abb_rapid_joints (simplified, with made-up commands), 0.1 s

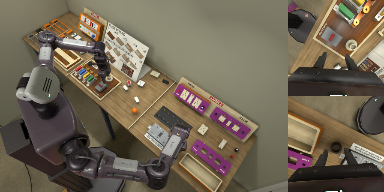R joints 91 46 -117 77 -64 6 -102, 535 -322 54, 0 0 -100, -70 71 0, 52. L joints 97 71 -108 109 -79 -1 83, 420 344 132, -1 0 -100, 70 71 0, 58. Torso joints 814. Base. Camera 167 -528 1270, 30 44 -85, 84 -55 0
T_ROB_R: MoveAbsJ [90.7,45.6,-116.6,77.3,-64.5,5.8,-101.8], v10, fine, tool0;
T_ROB_R: g_MoveTo 52.0;
T_ROB_L: MoveAbsJ [97.3,70.9,-108.0,109.3,-78.8,-1.3,83.5], v10, fine, tool0;
T_ROB_L: g_MoveTo 58.1;
Set_torso [814.1];
Set_base [0.0,0.0,0.0];

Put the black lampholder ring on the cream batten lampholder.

T_ROB_R: MoveAbsJ [87.6,44.5,-116.9,75.2,-61.4,5.3,-102.4], v200, fine, tool0;
Set_base [-0.1,0.0,0.0];
